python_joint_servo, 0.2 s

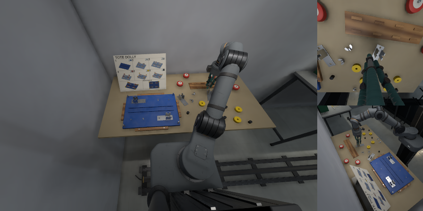R joints 30 -3 47 65 -23 81 -100, 606 -287 106, -1 0 -100, 77 -63 -1, 23. Torso joints 731. Base. Camera 11 163 734, 56 -4 -83, -6 -100 0
arm.servo_j([0.516, -0.048, 0.824, 1.137, -0.408, 1.409, -1.751])
arm.gripper.move(0.023)
torso.move(0.731)
base.move(0.000, 0.000, 0.000)

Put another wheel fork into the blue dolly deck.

arm.servo_j([0.530, -0.021, 0.905, 1.054, -0.408, 1.398, -1.708])
